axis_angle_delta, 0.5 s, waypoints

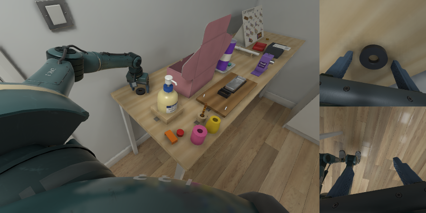R 388 -341 228, -1 0 -100, 28 -96 0, 84. L 550 512 22, 18 8 -98, -37 93 0, 82. Base. Head 35 46. Camera 95 47 534, 57 40 -72, 58 -81 0

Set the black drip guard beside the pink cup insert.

right position: 0.0 0.0 0.0
left position: 0.1 0.1 -0.6; rotation: 0.04 -0.23 0.97 0.5; gripper: 4.2
base: 0.0 0.0 0.0
head: -0.1 0.0
